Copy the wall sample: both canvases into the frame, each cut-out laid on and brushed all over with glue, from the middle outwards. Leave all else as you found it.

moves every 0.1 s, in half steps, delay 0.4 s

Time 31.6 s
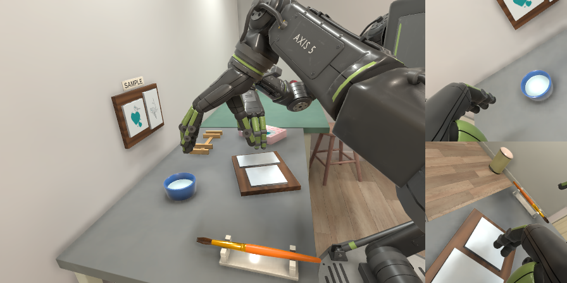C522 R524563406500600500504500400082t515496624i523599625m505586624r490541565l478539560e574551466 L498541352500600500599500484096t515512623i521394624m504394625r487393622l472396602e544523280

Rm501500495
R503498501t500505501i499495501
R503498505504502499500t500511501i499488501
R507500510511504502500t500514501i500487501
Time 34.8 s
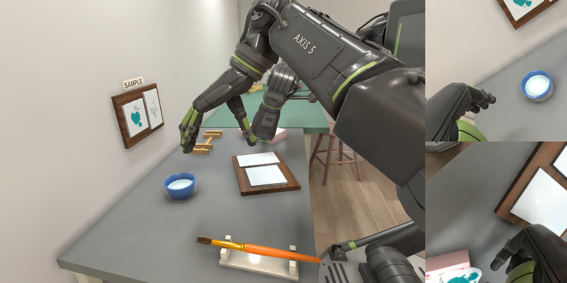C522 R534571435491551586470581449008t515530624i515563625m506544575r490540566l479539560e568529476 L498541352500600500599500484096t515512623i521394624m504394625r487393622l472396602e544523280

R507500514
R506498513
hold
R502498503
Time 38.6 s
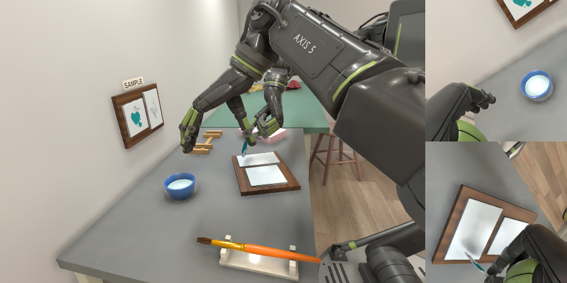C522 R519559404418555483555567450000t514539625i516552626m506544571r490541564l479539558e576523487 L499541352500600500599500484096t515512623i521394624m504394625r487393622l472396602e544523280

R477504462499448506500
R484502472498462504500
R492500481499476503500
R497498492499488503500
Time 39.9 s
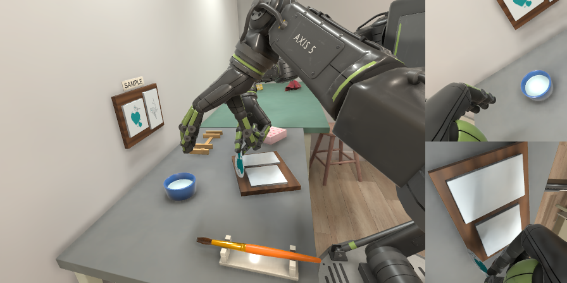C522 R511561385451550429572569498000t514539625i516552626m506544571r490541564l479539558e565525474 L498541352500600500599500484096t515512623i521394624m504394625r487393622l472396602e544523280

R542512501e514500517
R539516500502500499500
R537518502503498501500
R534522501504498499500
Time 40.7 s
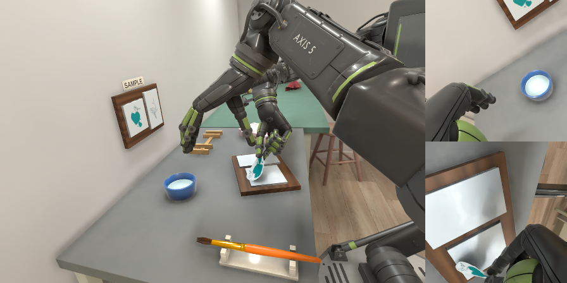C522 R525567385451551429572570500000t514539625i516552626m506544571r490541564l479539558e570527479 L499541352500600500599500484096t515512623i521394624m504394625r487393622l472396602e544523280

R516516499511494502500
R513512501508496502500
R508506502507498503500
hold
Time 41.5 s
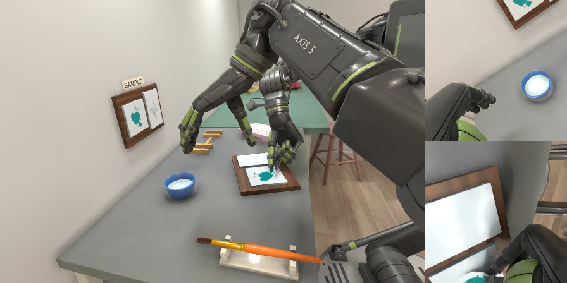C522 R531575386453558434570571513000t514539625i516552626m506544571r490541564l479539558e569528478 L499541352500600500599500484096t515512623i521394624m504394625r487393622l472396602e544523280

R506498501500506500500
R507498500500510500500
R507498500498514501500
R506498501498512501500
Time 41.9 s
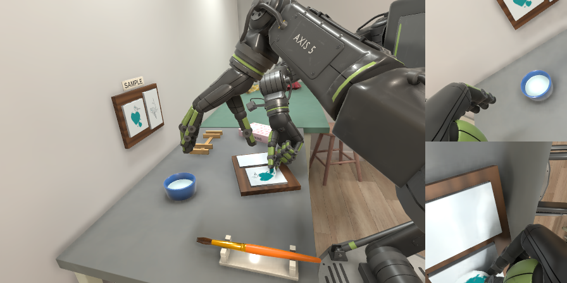C522 R531575386453558434570570513000t514539625i516552626m506544571r490541564l479539558e569528478 L499541352500600500599500484096t515512623i521394624m504394625r487393622l472396602e544523280

R506498501500508500500
R503498501
hold
hold
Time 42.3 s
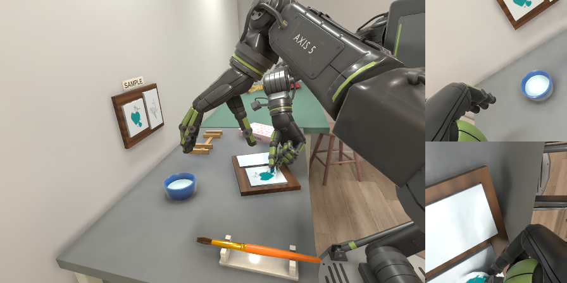C522 R532575386448558437570571507000t514539625i516552626m506544571r490541564l479539558e570528479 L499541352500600500599500484096t515512623i521394624m504394625r487393622l472396602e544523280

Rt501504498i500497499
R503496501t501499499i500503500m500500501r500500501l500500501
R503494501t501493499i499511501m500500503r500500502l500500502
R504494499t501492499i498512500
R513496501i499508500
R520496501t500496500i499505499r500499501
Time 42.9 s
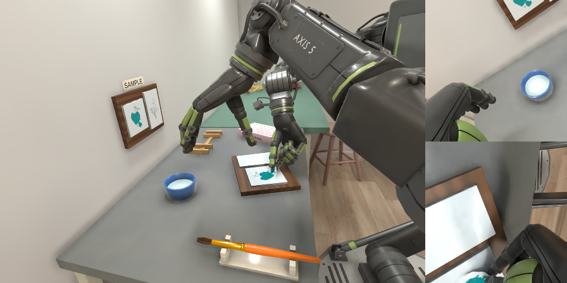C522 R532575386446558439571571505000t514539625i516552626m506544571r490541564l479539558e570529479 L498541352500600500599500484096t515512623i521394624m504394625r487393622l472396602e544523280

R524496500
R523492502i499503500
R513486501i500501500
R504476499
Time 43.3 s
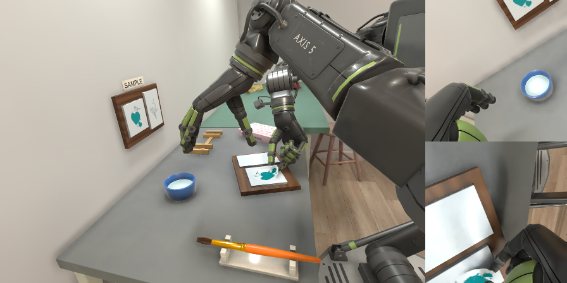C522 R533574386446558439570571505005t515532624i515561625m506544574r490541565l479539559e570528479 L498541352500600500599500484096t515512623i521394624m504394625r487393622l472396602e544523280

R499464503500504500500i500499500
R498454508502510499500
R497454521503522501500
R497462531504534499500
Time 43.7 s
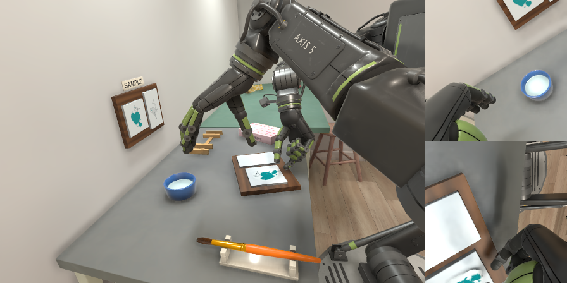C522 R537573386446558439570571505009t515530624i515564625m506544574r490540566l479539560e571528480 L499541352500600500599500484096t515512623i521394624m504394625r487393622l472396602e544523280

R493476543506550498500
R488490551507560500500
R486498555507564500500e511488512
R485500556509566499500
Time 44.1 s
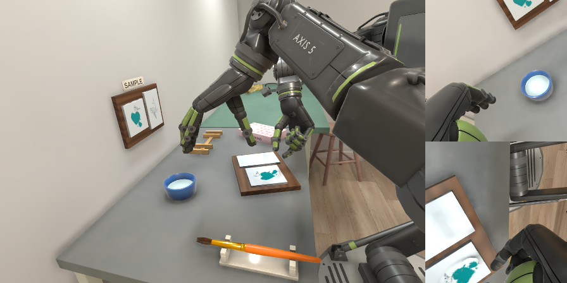C522 R536564388442559444571571500008t515530624i515563625m506544574r490540566l479539560e571524482 L498541352500600500599500484096t515512623i521394624m504394625r487393622l472396602e544523280

R485500556509568499500
R485500556509568499500
R483502557509568499500
R480502557509568499500
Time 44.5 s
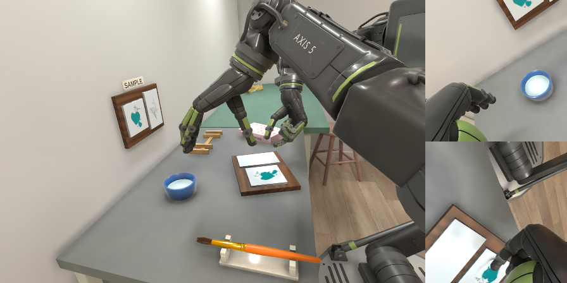C522 R533562400425561475566571475008t515530624i515563625m506544574r490540566l479539560e573521485 L499541352500600500599500484096t515512623i521394624m504394625r487393622l472396602e544523280

R480502557509568499500
R480500557509566499500e489494491
R479500558510566501500e488492489
R477500559510568501500e488496489
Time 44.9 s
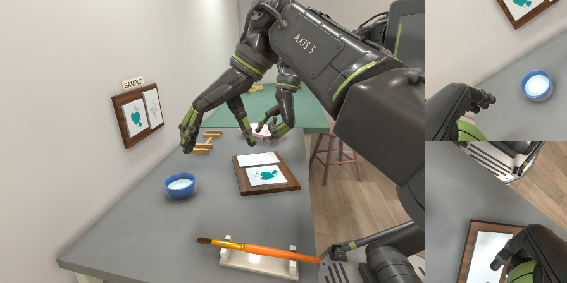C522 R529562414424562518547573450008t515530624i515563625m506544574r490540566l479539560e573520485 L499541352500600500599500484096t515512623i521394624m504394625r487393622l472396602e544523280

R475502560509568499500
R475502560509566499500
R475502560510566501500
R476502562510566501500
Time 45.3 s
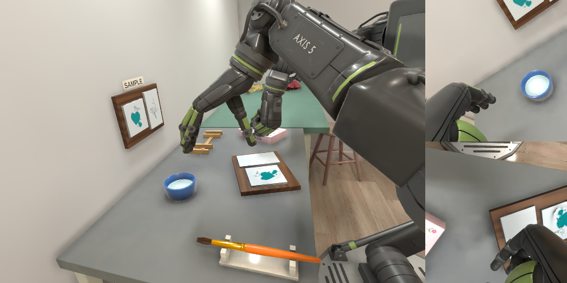C522 R525563428443560556519576438008t515530624i515563625m506544574r490540566l479539560e571520483 L499541352500600500599500484096t515512623i521394624m504394625r487393622l472396602e544523280

R479500555507558500500
R481500547506548501500
R489500534506534501500
R493500522503522501500
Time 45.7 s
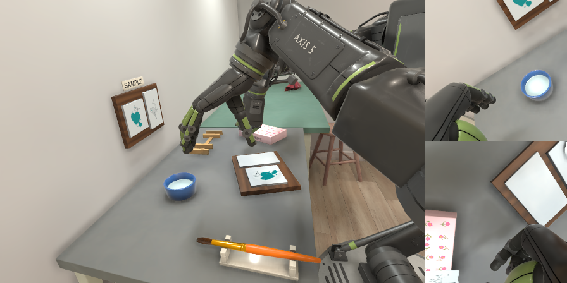C522 R521563442479556580489580441008t515530624i515563625m506544574r490540566l479539560e568520481 L498541352500600500599500484096t515512623i521394624m504394625r487393622l472396602e544523280

R497498509
R501498502501502502500
hold
hold
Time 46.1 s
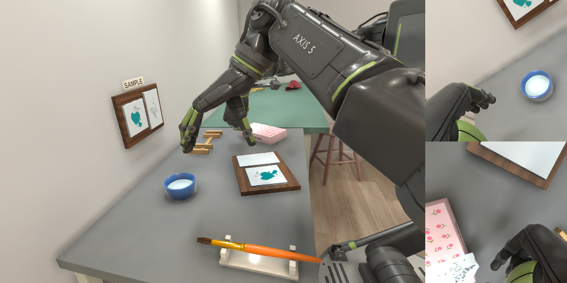C522 R518564452510552585469582453008t515530624i515563625m506544574r490540566l479539560e567520479 L498541352500600500599500484096t515512623i521394624m504394625r487393622l472396602e544523280

R501506502
R501516502
R503530501
R503540501
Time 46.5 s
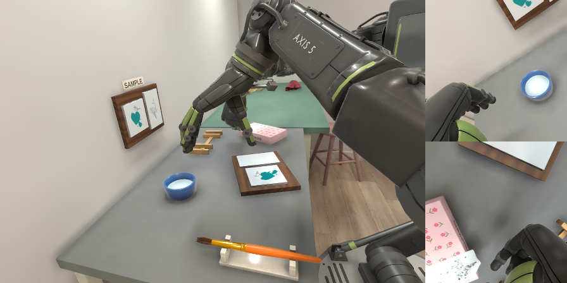C522 R518564453513552585466583455008t515530624i515563625m506544574r490540566l479539560e567520479 L499541352500600500599500484096t515512623i521394624m504394625r487393622l472396602e544523280

R505540504
R507532510
R508520516
R511510519
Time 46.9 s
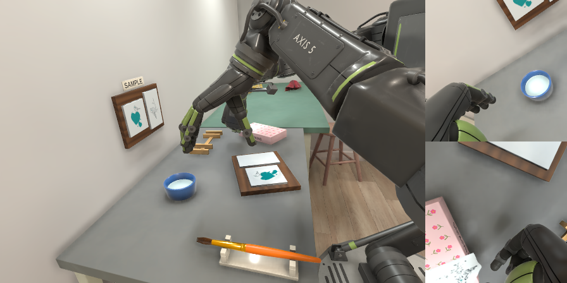C522 R518567454513552585466583455008t515530624i515563625m506544574r490540566l479539560e567522479 L499541352500600500599500484096t515512623i521394624m504394625r487393622l472396602e544523280

R509502518
R510500515
R508498512
R504498507
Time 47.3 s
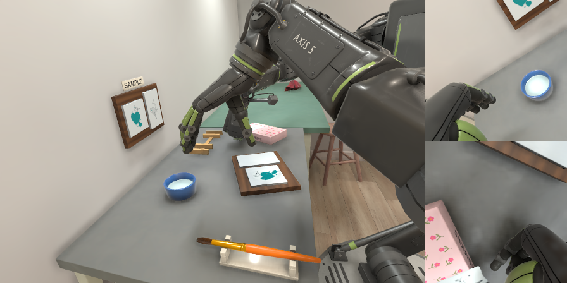C522 R519575456513552585466583455008t515530624i515563625m506544574r490540566l479539560e569525480 L498541352500600500599500484096t515512623i521394624m504394625r487393622l472396602e544523280

hold
R503498501
hold
hold
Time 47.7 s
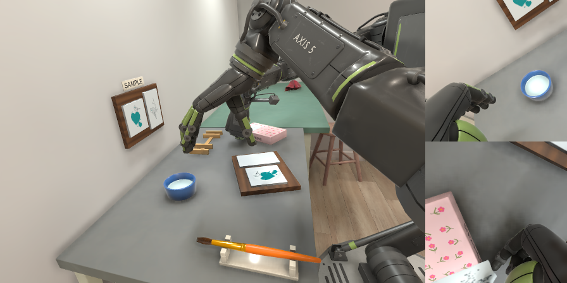C522 R520575459513552585466583455008t515530624i515563625m506544574r490540566l479539560e572525482 L499541352500600500599500484096t515512623i521394624m504394625r487393622l472396602e544523280

R502496499t500505500i500496500
R502494496
Rt500505500i500496500
Rt500504500i501495500
Rt500504500
Rt500504500i501495500
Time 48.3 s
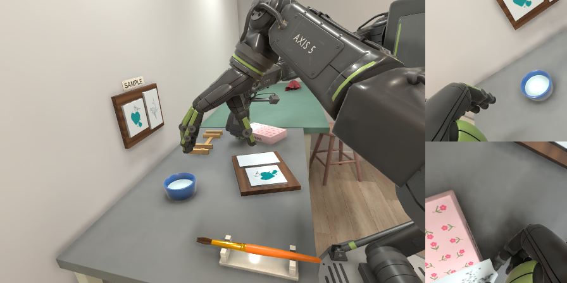C522 R520575459513552585466583455005t515532624i515561625m506544574r490540566l479539560e572525482 L499541352500600500599500484096t515512623i521394624m504394625r487393622l472396602e544523280

R502494499t500504500i500495500
R502488499t500505500i500495500
R501474502499500503500t500502499i500498499e499482506
R501462502498502508500t500504499i501496499m500500499r500500499l500500499
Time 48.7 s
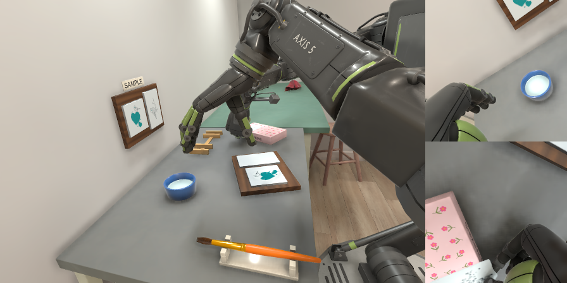C522 R521575459513552585466583455000t515538624i516556625m506544574r490540566l479539560e572525482 L499541352500600500599500484096t515512623i521394624m504394625r487393622l472396602e544523280

R503448501496502515500m500500498r500501498
R503438501493502519500l500500498
R501436494495498521500m500500498r500500498
R501446487495490518500
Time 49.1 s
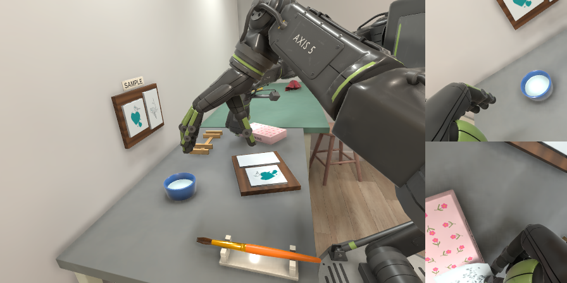C522 R520571459512552584465582455000t515540625i516553626m506544574r490540566l479539560e572523483 L498541352500600500599500484096t515512623i521394624m504394625r487393622l472396602e544523280

R500460476496474515500
R500476464497458509500t500504499
R499488455498444504500
R497498452497434502500i500496499
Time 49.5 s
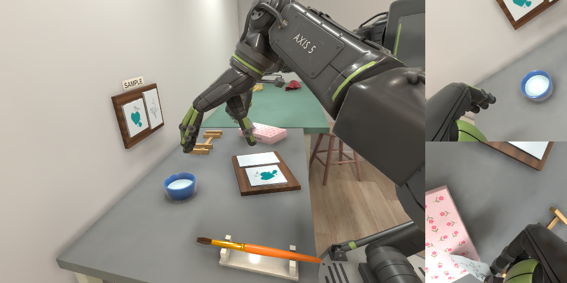C522 R520559458504557582455574451000t515540625i517553626m506544572r490540564l479539558e574519487 L499541352500600500599500484096t515512623i521394624m504394625r487393622l472396602e544523280

R495502450498430501500
R495502450498430501500e511494509
R495502450497430499500
R494502451497430499500
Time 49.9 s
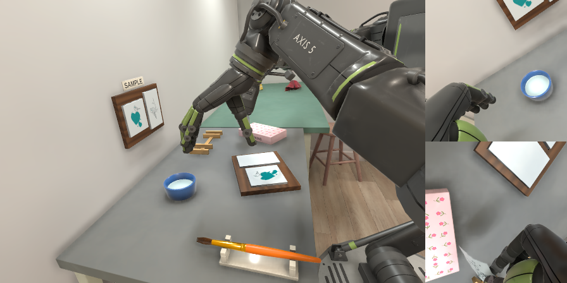C522 R519555450473558577470571436000t515540625i517553626m506544571r490540563l479539557e577517489 L499541352500600500599500484096t515512623i521394624m504394625r487393622l472396602e544523280

R492502452498430501500
R492502452498430501500
R490502453498430501500
R488502453498430501500
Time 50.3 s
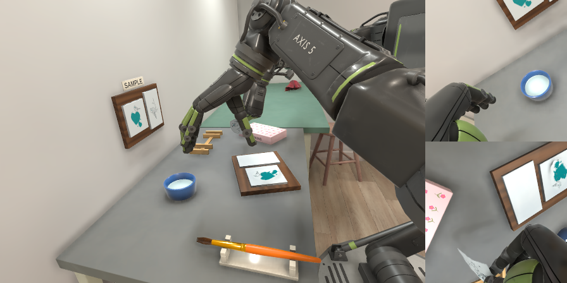C522 R516556438438559552506570429000t515539625i516553626m506544571r490540563l479539557e579516491 L499541352500600500599500484096t515512623i521394624m504394625r487393622l472396602e543523280

R488502453498430501500
R488502453498430501500t501505499
R486500454498430501500e480500485
R483500453498430501500e469496475
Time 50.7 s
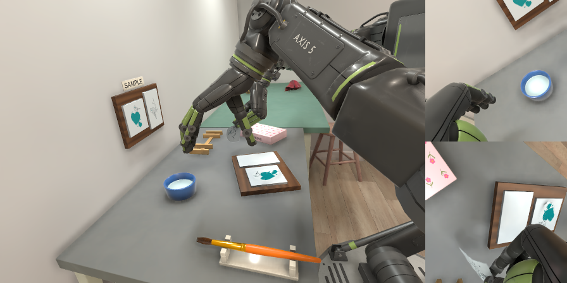C522 R513557426420559514540569440000t515539625i516553626m506544571r490540563l479539557e581517492 L499541352500600500599500484096t515512623i521394624m504394625r487393622l472396602e543523280

R484500458498436501500i501496499e466500470
R487502463498446501500e467506469
R492500474498462501500e477508477
R496500483501476502500
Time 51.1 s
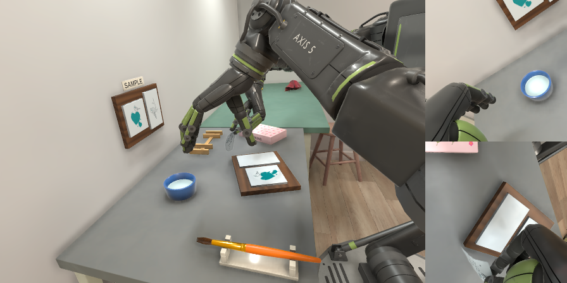C522 R510557415424558472565569467000t514540625i516553626m506544571r490540563l479539557e578518490 L499541352500600500599500484096t515512623i521394624m504394625r487393622l472396602e543523280

R500498493501488502500
hold
hold
R503498501500500500500
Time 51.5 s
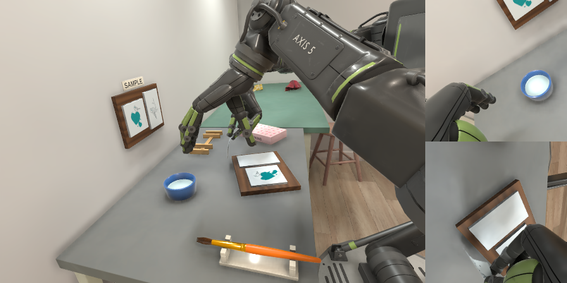C522 R507558407438558447572569491000t514540625i517552626m506544571r490540563l479539557e572519484 L498541352500600500599500484096t515512623i521394624m504394625r487393622l472396602e544523280

hold
R507500500
R514504500
R526508499
R534510501
R542510501
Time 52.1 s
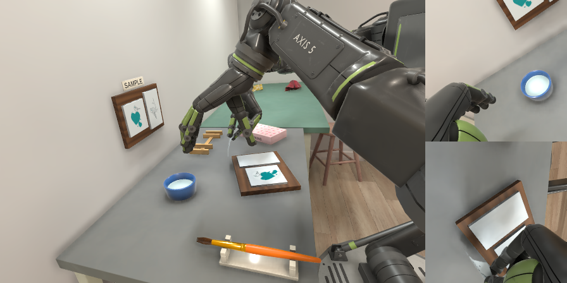C522 R507558406440558445572569493000t514540625i517552626m506544571r490540563l479539557e571519483 L499541352500600500599500484096t515512623i521394624m504394625r487393622l472396602e544523280

R544512502
R542516501500498500500
R539518500
R536520500
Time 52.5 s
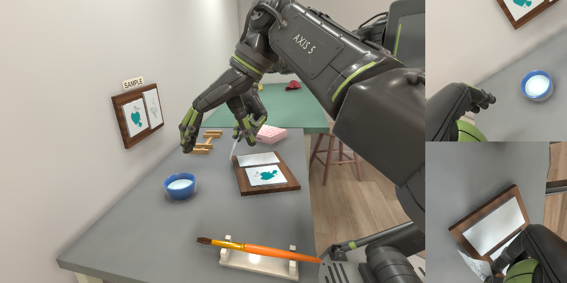C522 R512560406439558445572569494000t514540625i517552626m506544571r490540563l479539557e573520485 L499541352500600500599500484096t515512623i521394624m504394625r487393622l472396602e544523280

R534522501
R529522500
R524522500503500501500
R522522500
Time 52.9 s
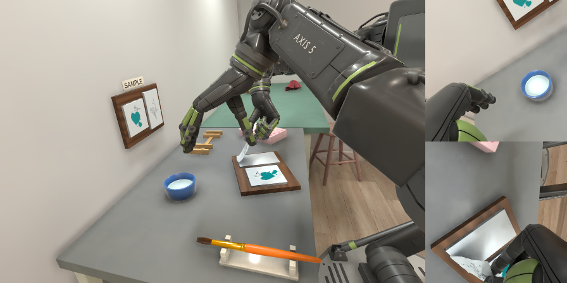C522 R521563406440558445572569494000t514540625i517552626m506544571r490540563l479539557e578522489 L499541352500600500599500484096t515512623i521394624m504394625r487393622l472396602e544523280

R517520501501498502500
R517518501501498502500
R516516502
R512514499
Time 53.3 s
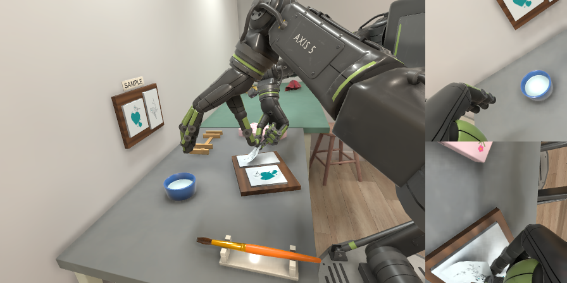C522 R527569406440558445572570495000t514540625i517552626m506544571r490540563l479539557e581524491 L499541352500600500599500484096t515512623i521394624m504394625r487393622l472396602e544523280

R507508500501500502500
R504502499
hold
hold
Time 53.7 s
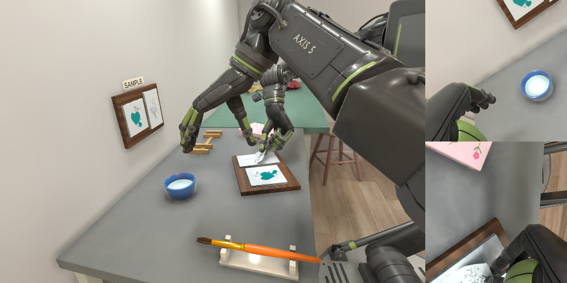C522 R530573407440558445571570496000t514540625i517552626m506544571r490540563l479539557e583525492 L499541352500600500599500484096t515512623i521394624m504394625r487393622l472396602e544523280

R501498502
R502498503500498500500
R504498502
R504498502500498500500
hold
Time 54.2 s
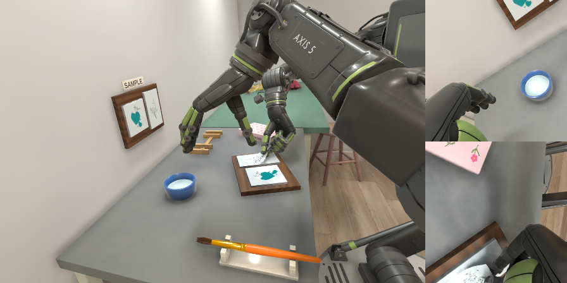C522 R531575407439558446571571496000t514540625i517552626m506544571r490540563l479539557e584526492 L499541352500600500599500484096t515512623i521394624m504394625r487393622l472396602e544523280

hold
hold
Rt501504499i500497499
R503496501t500498499i499503500m500500501r500500501l500500501
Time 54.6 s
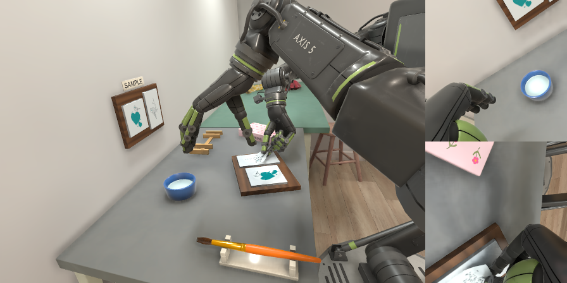C522 R531575407440558445571571497000t514540625i517552626m506544571r490540563l479539557e584526492 L499541352500600500599500484096t515512623i521394624m504394625r487393622l472396602e544523280

R503494501t500493499i498510500m500500502r500500502l500500502
R504494499t501492499i499512500m500500503
R512496499t501493500i499510499r500500502
R520496501
R524494500
R522492500
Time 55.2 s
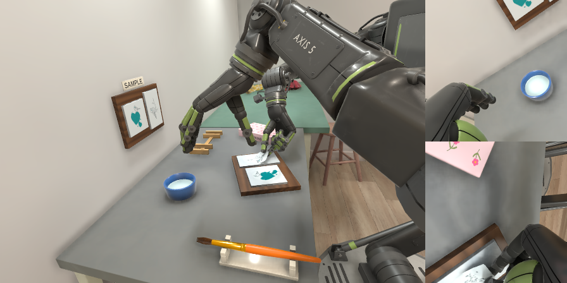C522 R531574407440558445571571497000t514536624i516556626m506544573r490540565l478539559e585526493 L499541352500600500599500484096t515512623i521394624m504394625r487393622l472396602e544523280

R514488500
R506484501
R502472499i500499500
R502462499
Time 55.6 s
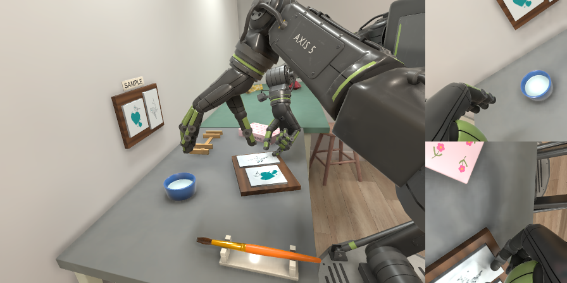C522 R535573407440558445571571497008t515530625i515563625m507544575r490540566l478539559e586525494 L499541352500600500599500484096t515512623i521394624m504394625r487393622l472396602e544523280

R500458500
R500458500
R502468499i500501500e493478500
R502478499e496484501
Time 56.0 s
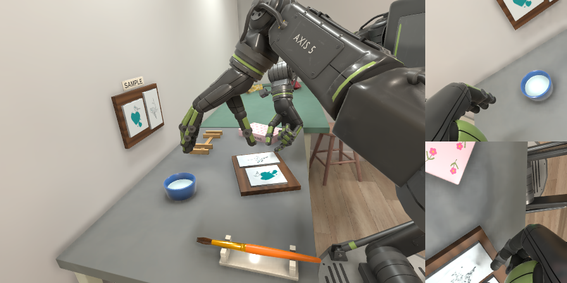C522 R536569407440558445571571497008t515530625i515563625m507544575r490540566l478539559e587524495 L498541352500600500599500484096t515512623i521394624m504394625r487393622l472396602e544523280

hold
R502496499
hold
hold
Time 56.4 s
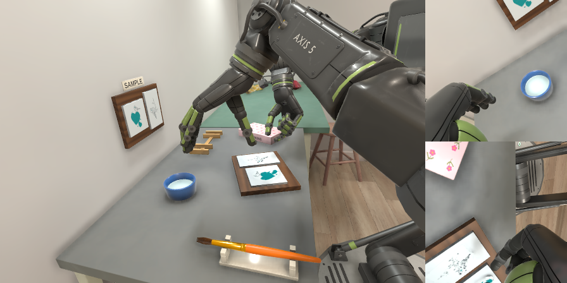C522 R536562407440558445571571497008t515530625i515563625m507544575r490540566l478539559e586520495 L499541352500600500599500484096t515512623i521394624m504394625r487393622l472396602e544523280

hold
Li501500500r500508501l500501501
Li502500500m501500500r500538496l502520507
Li502500500m502500500r502563471l505552498
Lr502553450l507562471
Lr502526452l505541452
Lr501505473l502513464
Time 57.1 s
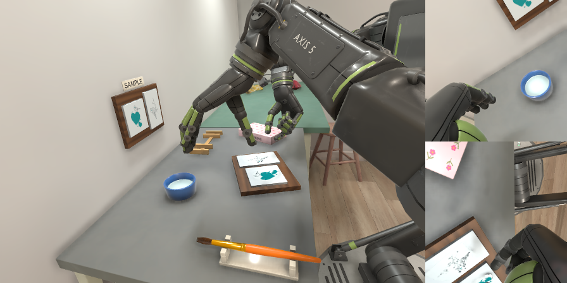C522 R536561407440558445571571497008t515530625i516563625m507544575r490540566l478539559e585519495 L499541352500600500599500484096t515512623i521394624m504394625r488395622l472396602e544523280

Ll500501485
Ll501500498
R503498505 L503500498500498500500t500489501i501515501m500512500r500500498l501499496
R506496516 L504502495500492500500t500488501
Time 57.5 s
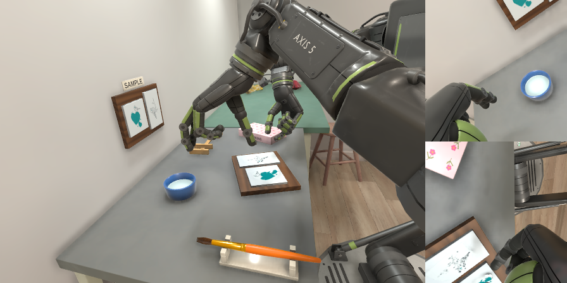C522 R536561407440558445571571497008t515530625i516563625m507544575r490540566l478539559e585519495 L499541352500600500599500484096t515512623i523394624m506394625r490460576l479462578e544523280

R508494533 L506506487500484500500t500486501i500513500m500512500
R512492554 L508512480500474500500t500488500i500511500m500512500l500500499
R517490573 L512518471500464500500t500487500i500512500m500512500
R523488588 L514522467500458500500t500488500i500512500m500512500e504496492
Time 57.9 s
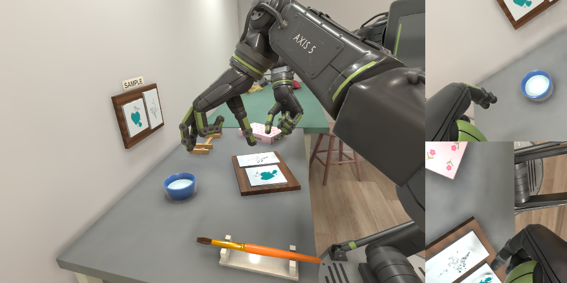C522 R536561408440558445571571497008t515530625i516563625m507544575r490540566l478539559e586519495 L499541352500600500599500485096t515510624i523398625m506397625r490460567l479462562e544523280

R524486597 L513524462498454501500t500489500i500512500m500512500e503480486
R524488600 L514522459498450501500t500490500i500512500m500512500e499470488
R522488601 L515524461500450500500t500491500i500505500m500512500e499472491
R522486601 L515524461500452500500t500491500i500505500m500505500e501476490
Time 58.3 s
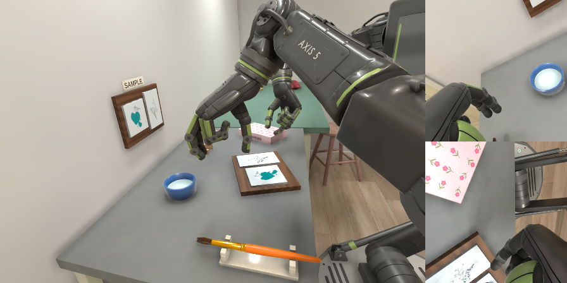C522 R539560419440558445571571497008t515530625i516563625m507544575r490540566l478539559e596517501 L500544348500600501600500503062t515492624i524417626m506414625r490460566l479461560e544525280

R524486600 L514524459500452500500t500497500i500503500m500505500e500476493
R524488600 L514524459500452500500t500496500e499478496
R524488593 L514524459500450500500t500497499i500502499m500503499e498472497
R519488579 L512524461500450500500t501490498i499505499m500505498r500499498l500500498e496462498
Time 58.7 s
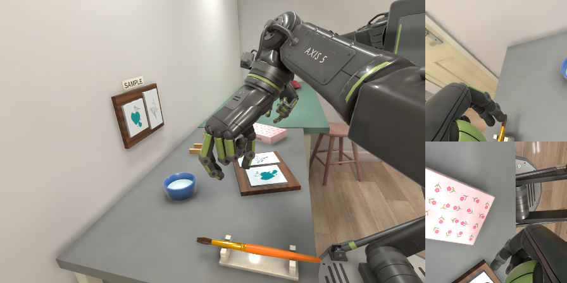C522 R544557440440558444571571497008t515530625i516563625m507544575r490540566l478539559e616511507 L503549340500600500593500538035t515480625i524431626m506429625r490460566l479461560e545520277

R513492559 L512524461500452500500t500499500i500499500m501500500r500499500l501500500e498464497
R510494539 L512524461500452500500i500499501r500500501l500500501e499468496
R506496520502500499500 L513522462500454500500m500498501l500500501e499474498
L512520468500460500500e498482501
